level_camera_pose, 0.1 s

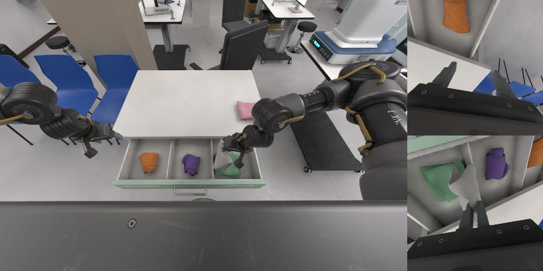R 102 558 276, -33 92 23, -94 -34 -1, 10. L -412 511 305, -5 95 32, -98 0 -18, 80. Base. Camera 1432, 0 85 53, 100 0 0
R525639319467592523406466499010 L397628326495595532402500482080 B500500500

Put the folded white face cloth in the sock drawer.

R526644319467591523406466499006
